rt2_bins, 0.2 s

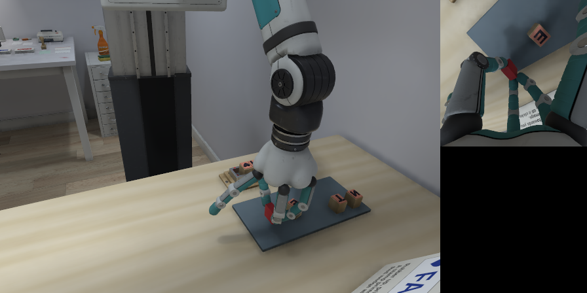R 648 191 65, 0 0 -100, 98 19 0, 21, tips 0 -31 147, 111 -36 130, 7 10 147, -7 10 147, -111 -36 130. Camera 995 -22 441, -82 23 -52, 25 97 4

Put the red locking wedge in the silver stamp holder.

0 99 125 139 126 137 126 245 128 129 127 128 128 128 128 128 128 129 128 127 128 128 128
